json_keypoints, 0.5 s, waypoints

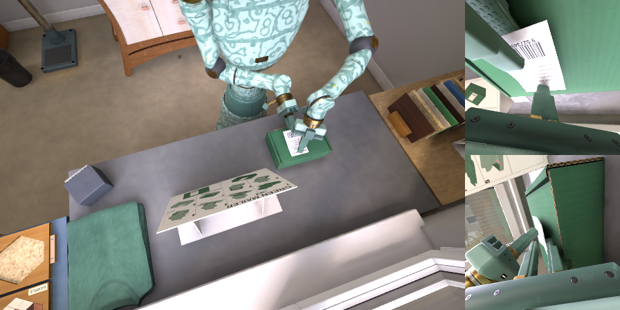R 463 49 91, 94 0 -33, -33 0 -94, 16. L 551 51 89, 44 -25 -86, 50 87 0, 0. Base. Camera 801 -311 872, -36 10 -93, 26 96 0
{"right": {"points": [349.8, 49.0, 131.2, 468.9, 48.8, 108.2, 457.1, 48.8, 74.5]}, "left": {"points": [497.8, 80.7, 192.2, 555.5, 59.3, 88.7, 545.6, 41.9, 88.7]}, "base": [0.0, 0.0, 0.000]}

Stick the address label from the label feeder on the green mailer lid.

{"right": {"points": [319.9, 47.3, 134.0, 438.9, 47.3, 110.1, 426.6, 47.3, 76.2]}, "left": {"points": [498.7, 80.6, 187.1, 556.2, 59.8, 83.3, 545.6, 41.3, 83.3]}, "base": [0.0, 0.1, 0.000]}
